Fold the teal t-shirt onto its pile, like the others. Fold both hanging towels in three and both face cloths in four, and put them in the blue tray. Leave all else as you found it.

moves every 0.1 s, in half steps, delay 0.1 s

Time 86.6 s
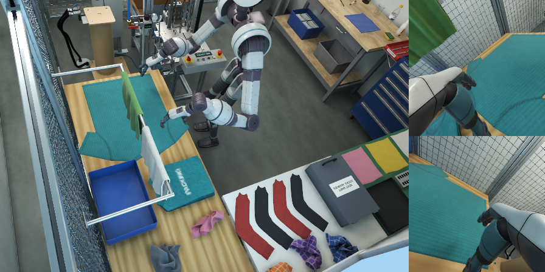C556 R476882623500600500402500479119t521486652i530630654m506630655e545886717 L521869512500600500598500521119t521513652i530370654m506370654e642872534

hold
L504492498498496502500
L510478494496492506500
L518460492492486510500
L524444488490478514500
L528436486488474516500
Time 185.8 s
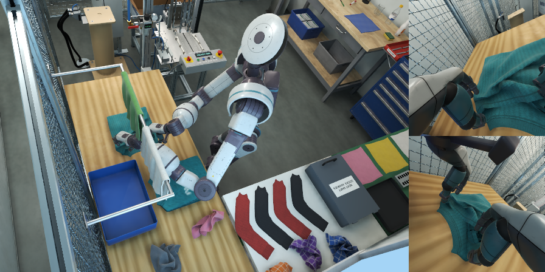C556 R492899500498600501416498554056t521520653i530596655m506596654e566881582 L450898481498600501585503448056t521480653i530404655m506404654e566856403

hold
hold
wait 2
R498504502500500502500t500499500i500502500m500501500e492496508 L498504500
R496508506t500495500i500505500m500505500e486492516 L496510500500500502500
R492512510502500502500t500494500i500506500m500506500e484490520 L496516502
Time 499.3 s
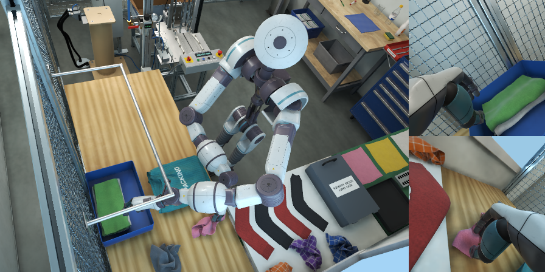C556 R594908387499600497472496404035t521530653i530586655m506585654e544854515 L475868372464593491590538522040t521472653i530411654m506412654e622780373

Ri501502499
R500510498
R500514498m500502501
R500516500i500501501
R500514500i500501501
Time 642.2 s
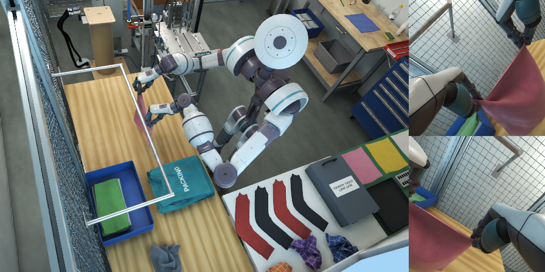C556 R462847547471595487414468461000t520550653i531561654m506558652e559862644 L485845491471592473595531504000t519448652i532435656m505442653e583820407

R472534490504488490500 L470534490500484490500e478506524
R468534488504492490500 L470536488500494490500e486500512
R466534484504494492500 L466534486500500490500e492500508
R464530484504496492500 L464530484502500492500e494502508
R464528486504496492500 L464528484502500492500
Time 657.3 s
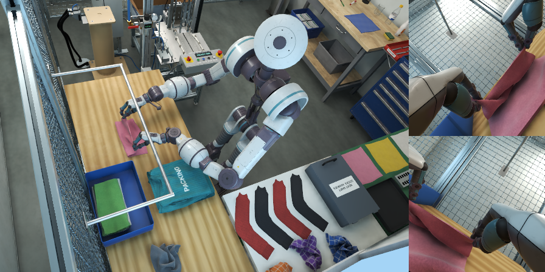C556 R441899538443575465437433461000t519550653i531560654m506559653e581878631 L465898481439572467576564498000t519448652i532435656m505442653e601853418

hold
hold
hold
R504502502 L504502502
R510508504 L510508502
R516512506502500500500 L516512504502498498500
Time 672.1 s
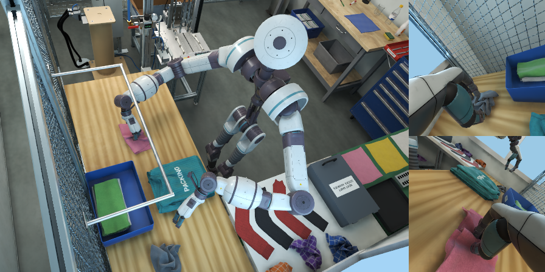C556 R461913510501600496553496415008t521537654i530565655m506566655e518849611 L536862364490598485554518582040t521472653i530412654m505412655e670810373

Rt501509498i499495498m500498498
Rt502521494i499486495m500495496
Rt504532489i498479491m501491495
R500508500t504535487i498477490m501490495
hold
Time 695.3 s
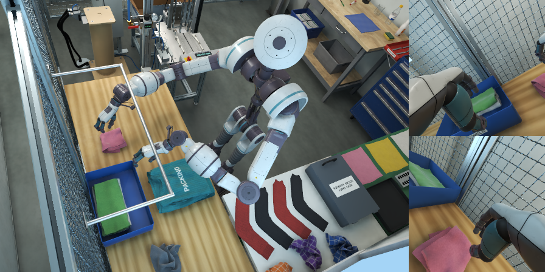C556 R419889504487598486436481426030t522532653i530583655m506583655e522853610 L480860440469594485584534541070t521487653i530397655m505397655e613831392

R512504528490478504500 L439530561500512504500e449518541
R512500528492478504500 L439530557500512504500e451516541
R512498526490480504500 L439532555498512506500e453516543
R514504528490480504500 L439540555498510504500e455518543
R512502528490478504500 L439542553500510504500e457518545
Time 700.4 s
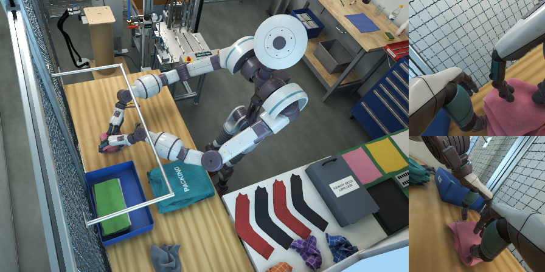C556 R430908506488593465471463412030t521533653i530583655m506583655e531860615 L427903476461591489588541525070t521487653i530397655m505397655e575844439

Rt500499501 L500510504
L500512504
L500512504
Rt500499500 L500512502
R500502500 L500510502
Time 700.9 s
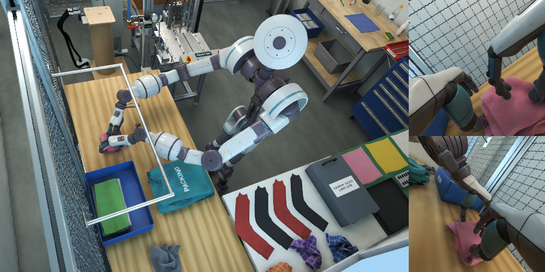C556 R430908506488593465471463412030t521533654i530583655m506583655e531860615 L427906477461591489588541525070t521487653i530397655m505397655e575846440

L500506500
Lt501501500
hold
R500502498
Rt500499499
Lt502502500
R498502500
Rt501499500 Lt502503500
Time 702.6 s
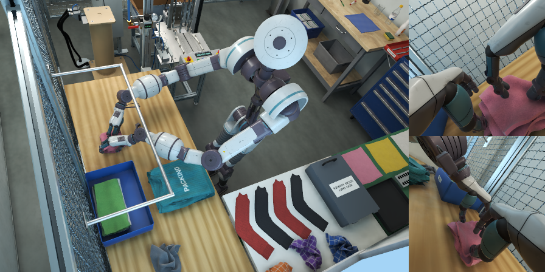C556 R430909506488593465471463412030t521533653i530583655m506583655e531860615 L427907477461592489588540525070t522487653i530397655m505397655e575846441

L510504504
R500502498 L510506504
Rt500499501 L510506506t500504500
L510508506t500505500
R498502500 L510508506t500506500
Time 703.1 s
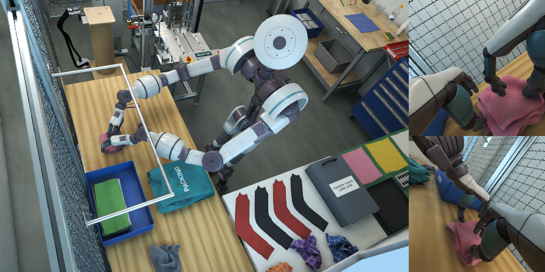C556 R430909505488593465471463412031t521532653i530583655m506583655e531860615 L430907479461591489588540525068t522486654i530397655m505397655e576847440

L510508506
L512508506t500507500
L512508506t500508499
L510510504
Rt501499500 L510508504t500509499
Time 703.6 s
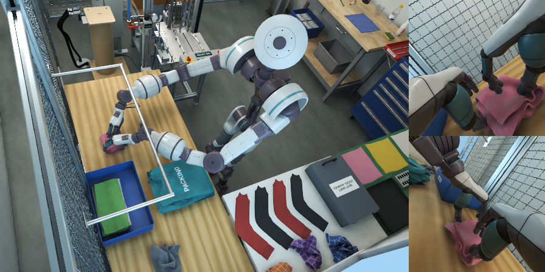C556 R430909505488593465471463412030t521533654i530583655m506583655e531860614 L432907480461591489588540525068t522485653i530397655m505397655e578849439

L510508504
L512508506t500509500
Rt500499499 L512510504
L510510504t500509500
hold
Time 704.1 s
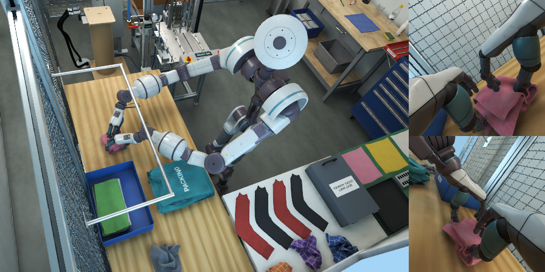C556 R430909506488593465471463412030t522533653i530583655m506583655e531860615 L435907482461591489588540525069t521486653i530397655m505397655e580850439

Lt500509501
Lt500510501
Rt500499501
hold
hold
R500490502 L502502498t501511500
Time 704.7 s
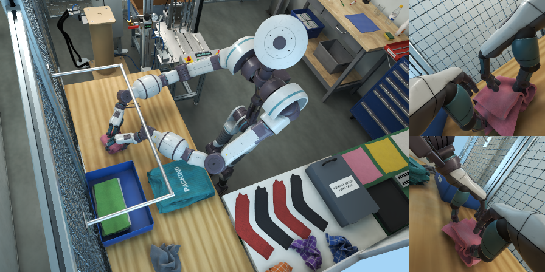C556 R430909505488593465471463412030t521533653i530583655m506583655e531860614 L435907482461592490588540525069t521486654i530397655m505397655e580850438

R500480502498498500500 L502490494t501511499
R498466506 L502472490498498502500
R498460506 L502458486t500504499
R500458510502506498500t500501500 L506452484500500500500t500495500e502478470
R502466512506512496500 L510456478500502496500t500492500
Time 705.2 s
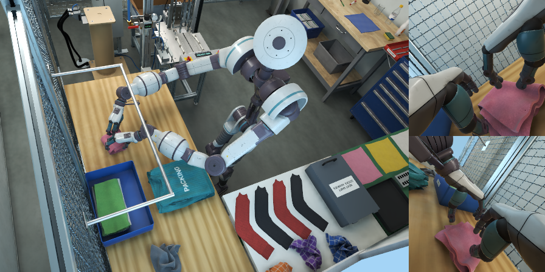C556 R430901507488593464471462412031t521532653i530583655m506583655e530858617 L435900480461591489588541525079t522496653i530397655m505397655e581849436

R498468514508512496500 L512458476502502494500t500492500
R496470514508512496500 L516462474502502494500
R494474518508510496500 L518464472502502496500
R496474518506510496500 L518462472502502496500
R496474520506510498500 L518462472502502496500
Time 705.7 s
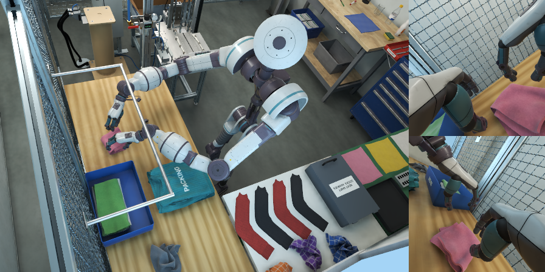C556 R429893511488595472461470413030t521533653i530583655m506583655e528853623 L440889473464593490590538524071t522488653i530397655m505397655e583844426

R498476520506508498500 L518464472500502496500e508474462
R498482514504506498500 L514472478500502496500
R496486510504504498500 L510480482
R498494506 L506492492
hold
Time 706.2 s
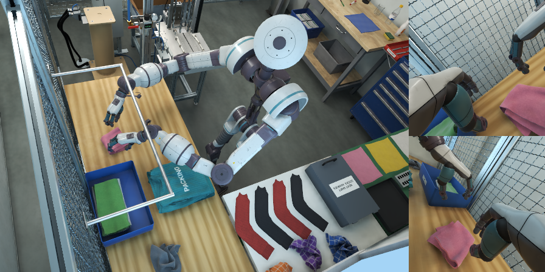C556 R428887515488597477455474415030t521533653i530583655m506583655e527850627 L444881467466594491591535523071t522488653i530397655m505397655e586839418

hold
hold
R510502492502494498500t500497500i500503500m500503500 L504492494500498498500t499496500i500504500m500504500
R522504482506488498500 L508484486t499493500i500507500m500507500
R534506470512480498500 L516472474502496498500t500490500i500510500m500510500
R544510465516474496500 L528468466502496496500t500489500i500511500m500511500
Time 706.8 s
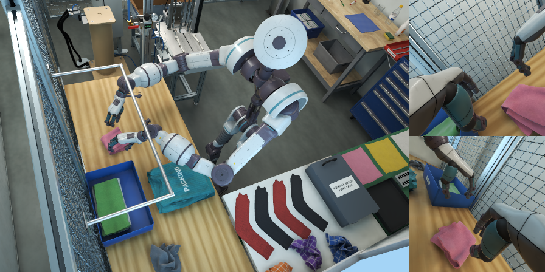C556 R430887514490597478458476412034t521531653i530585655m506586655e526849626 L445879466467594491591535523064t521485653i530400655m505400655e586838416

R544512463516470494500 L536462460502496496500t500498500i500502500m500501500
R540514464516470494500 L539464454502494496500t501488499i500507499m501504499e529478456
R536516466516470494500 L543468453502494496500t500501500i500502500m500503500
R532518468516472494500 L547468451502494496500t500498500i500503500
R528520470514476496500 L553470447502492494500t500498500i500502500m500501500
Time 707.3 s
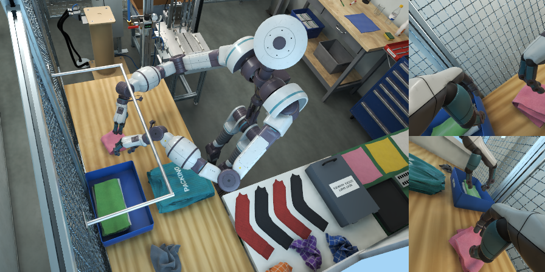C556 R441891505497600491482490402036t521530653i530586655m506586655e520847618 L454870455469595491590532528041t522472653i530412654m506410654e593834406

R526522472512482498500 L557470441502488494500t501484497i500509498m500504498e543482459
R524524474512484498500 L561474441502486494500t500499500i500500501m500501500e544482461
R520526478512486500500 L561478441502486494500t500498500i500501500m500502500e546484463
R516526480510486500500 L561482441502486494500t499508502i500495501m500498501e548486463
R516528482508488498500 L563482441502486494500e552486463
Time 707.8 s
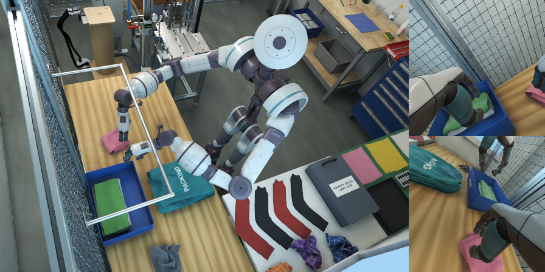C556 R448897498499600502499502400036t521530653i530586655m506586655e516847609 L470862440474596490588528538034t522468652i530414655m506413654e606830395

R512526484508488500500 L563482441500488496500e554484465
R512526486508488500500 L561484443500490496500t500501500e554482467
R508522488506490500500 L551488453502492496500
R504516492504494500500 L536492466502494496500
R500508498 L518496482
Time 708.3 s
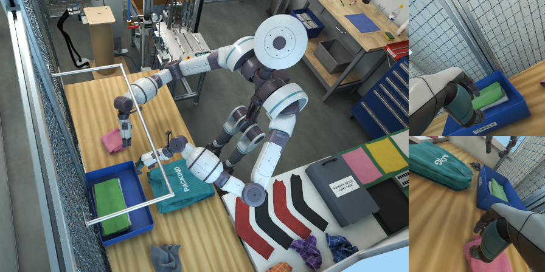C556 R452904494499600509511509401036t521530653i530586655m506586655e514848603 L486858425478597489585525547040t521472653i530412655m506412654e620826386

R500504500502500500500
hold
R500500500
hold
hold
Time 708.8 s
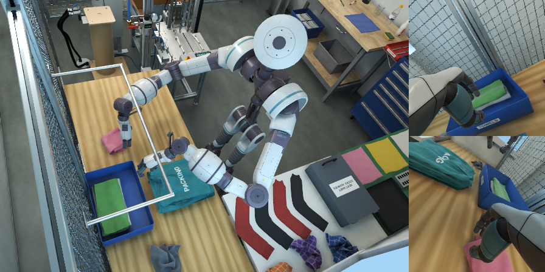C556 R452905494499599510511510401036t521530653i530586655m506586655e514848602 L488857423479597489584524548040t521472653i530412655m506412654e622826385

hold
L500500500
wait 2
R498520498500490500500
R496536496500480500500
R496530496500484500500
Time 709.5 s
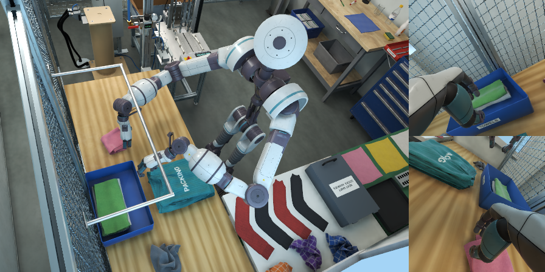C556 R452907494498599510516510402036t521530653i530586655m506586655e514848601 L488857423479597489584524548040t521472653i530412655m506412654e622826385

hold
hold
hold
L502500500
R500502500
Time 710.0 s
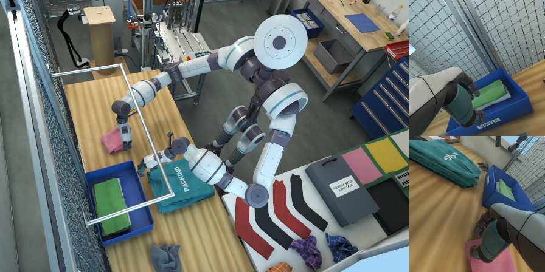C556 R451910494498599510521510403036t521530653i530586655m506586655e514848598 L488857423479597489584524548040t521472653i530412655m506412654e622826385

R500506500
R500510500
R500512500
R500510500
hold
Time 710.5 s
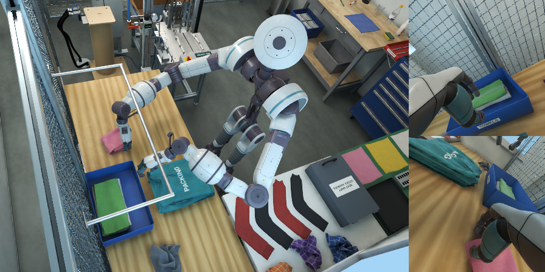C556 R451911494498599510521510403036t521530653i530586655m506586655e514849598 L488857423479597489584524548040t521472653i530412655m506412654e623826385

hold
Rt500499500
R500502500
R500504500
hold
hold
R500502502
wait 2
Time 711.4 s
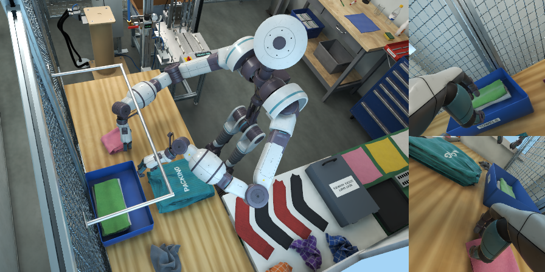C556 R451912494498599510521510403036t521530653i530586655m506586655e514849598 L488857423479597489584524548040t521472653i530412655m506412654e623826385

R500502500
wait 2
R500502500t501500500m500499500
Rt500504500i500496500m500496500
Rt500508500i500493500m500493500
R500502500t500511500i500490500m500490500
Rt500505500i500495500m500495500
R500504500t500505500i500495500m500495500
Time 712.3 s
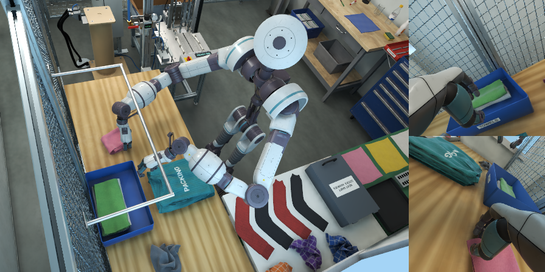C556 R451913494498599510521511403021t521537654i530578655m506578655e514849598 L488857423479597489584524548040t521472653i530412655m506412654e623826385

Rt501506498i500496499m500498499
Rt502518494i500489496m500494497
Rt503528490i499483494m500491496
Rt502521493i499488496
Rt502514495m500495499
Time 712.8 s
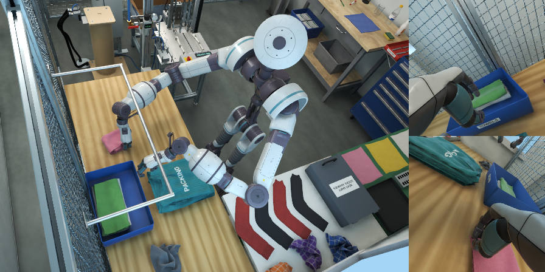C556 R451913494498599510521511403001t522549650i530569652m506571652e515849598 L488857423479597489584524548040t521472653i530412655m506412654e623826385

Rt502512496i500492498
Rt501509497i500493498m501498500
R500504500t501506498i500495499
Rt501503499i500497499m500499500
Rt500501501i500499500m500500501
Rt500499501i500500501
Rt500498501i500501501m500500501
hold
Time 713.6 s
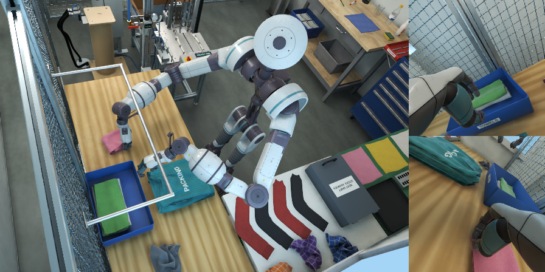C556 R451913494498599510521510403003t522548652i530570654m506571654e515849598 L488857423479597489584524548040t521472653i530412655m506412654e623826385

hold
Rt500498501
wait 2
Rt500497501
R500498500
R498492500
R498484502498502500500
R498470502496504498500
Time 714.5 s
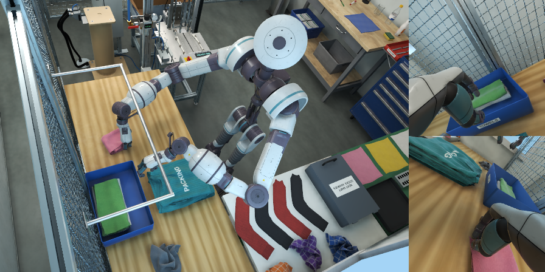C556 R451912494498599510521510403006t522545653i530570654m506571654e514849598 L488857423479597489584524548040t521472653i530412655m506412654e623826385

R498460502496504498500
R496458502496506500500
R496460504494510500500
R496464506492518498500
R494466510490526498500t500497500i500504500m500503500
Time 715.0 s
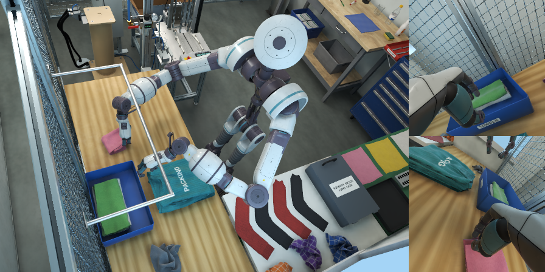C556 R450902494499600506514506401006t522544653i530570654m506571654e514848602 L488857423479597489584524548040t521472653i530412655m506412654e623826385

R492470514490528500500
R494482512494518502500t500498500
hold
hold
R494500500500506500500t500499500i500501500m500502500
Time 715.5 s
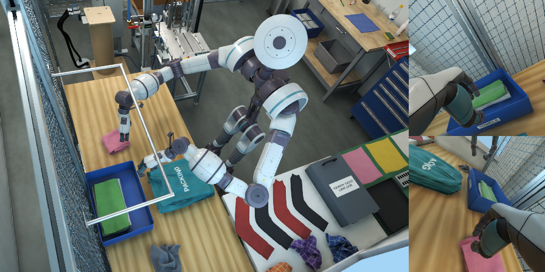C556 R449897496499600500498500400012t521542653i530574654m506574654e517848609 L488857423479597489584524548040t521472653i530412655m506412654e623826385

R490498502498516500500t500495500i500505500m500505500
R486496506498524500500t500492500i500508500m500508500
R482498508498530500500t500489500i500510500m500510500
R478498508496532500500t500489500i500511500m500511500
R480500508496534500500t500490500i500510500m500510500
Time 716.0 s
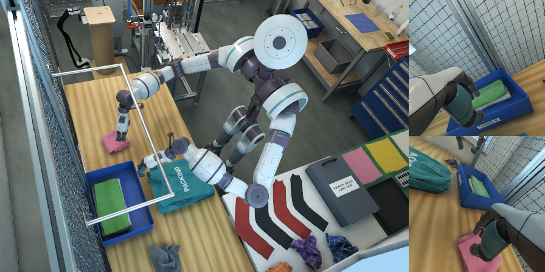C556 R445896497500600499479499402030t521533653i530583654m506584654e518849610 L488857423479597489584524548040t521472653i530412655m506412654e623826385

R482500506496534502500
R482502506498534502500
R482502506498534502500
R484508506500532500500
R484518506500532500500
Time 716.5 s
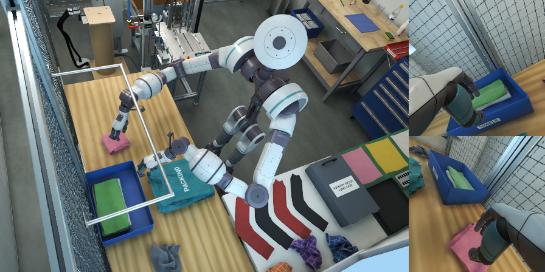C556 R440896499499600497450496414047t521525653i530592654m506592654e521852613 L488857423479597489584524548040t521472653i530412655m506412654e623826385

R482522506500534502500
R484528508502534502500
R486530506502532502500
R488526504500526502500
R490520504500520502500
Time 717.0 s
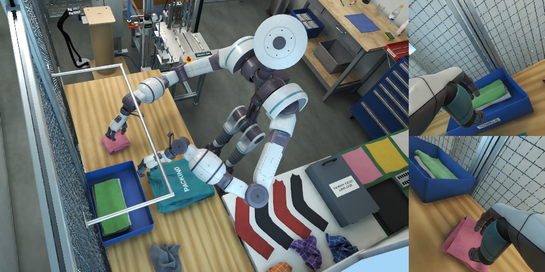C556 R436903501498600497427497432047t521525653i530592654m506592654e526857610 L488857423479597489584524548040t521472653i530412655m506412654e623826385

R496512502
R500506500502504500500
hold
R500500500
R500502500
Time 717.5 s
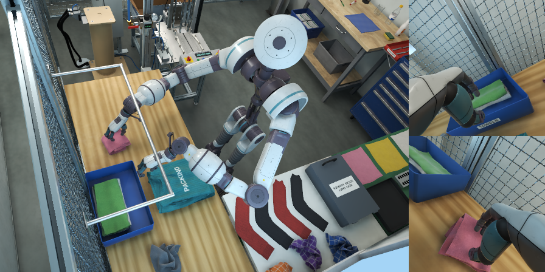C556 R435905501498600498422497438047t521525653i530592654m506592654e527859608 L488857423479597489584524548040t521472653i530412655m506412654e623826385

R500510502 L500500500
R500520502
R500526500
R500526500
R500526500
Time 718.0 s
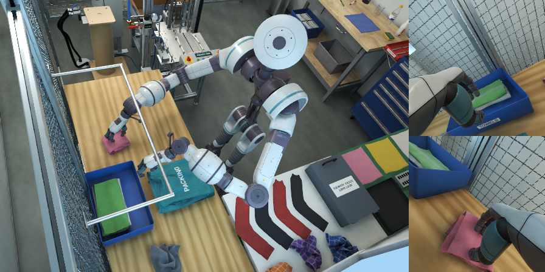C556 R435909501498600498422497437047t521525653i530592654m506592654e528860608 L488857423479597489584524548040t521472653i530412655m506412654e623826385

R500526500
R500520500
R500512502
R500510502
R500508500i500500501
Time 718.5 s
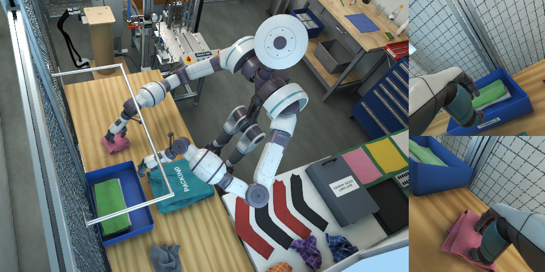C556 R435912501497600498422497437046t521525653i530592654m506592654e529861607 L489857423479597489584524548040t521472653i530412655m506412654e623826385

Rt500499501
hold
Rm500500501
R500506502
hold
Rt500498500
Ri500501500
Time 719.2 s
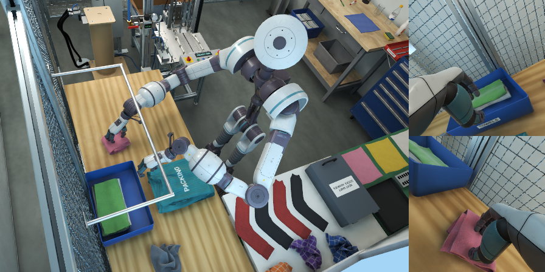C556 R435911501497600498422497437046t522525654i530591655m506592655e529861607 L488857423479597489584524548040t521472653i530412655m506412654e623826385

hold
Ri501501499
hold
Rt500498500
Ri500501500
Rm500500499
Rt499498500
Rt499500500m500497500
Rt500504500i500497500m500496500
Rm500496500
Rt500504500i500497501m500495500
R500508500t500505500i500497500m500495500
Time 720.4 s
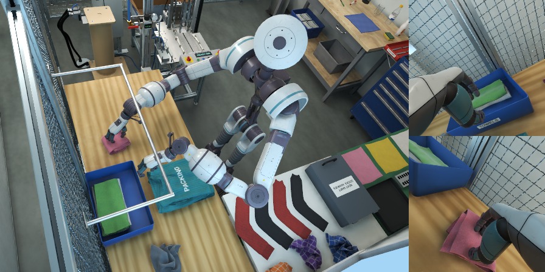C556 R435911501497600498422497438043t522526653i530590654m506589654e529861607 L488857423479597489584524548040t521472653i530412655m506412654e623826385

Ri500496500m500495500
Rt500505500i500495500m500495500
Rt500505500m500495500
Rt500505500i500496500m500495500
Rt500505500i500495500m500494500
